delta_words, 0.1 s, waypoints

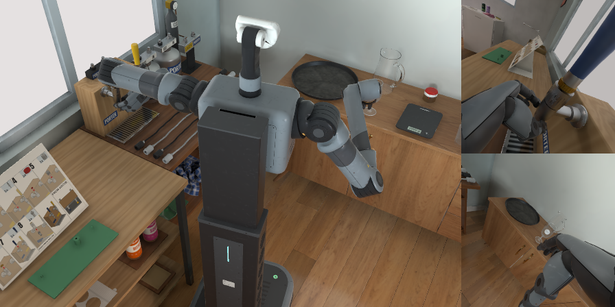R 508 1184 1491, 0 100 0, 32 0 95, 96, tips 17 -13 122, 29 106 123, 6 107 125, -18 107 121. L -480 1210 1605, -80 51 33, 29 -15 94, 9, tips 16 -29 123, 25 -63 125, 6 -45 64, -14 -42 56. Base. Camera 1395, 0 68 73, 100 1 0

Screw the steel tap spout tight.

R right 1 L right 1 up 1 tipaway 0 close 9t504485496i499514495m500500500r500500500 B500500499
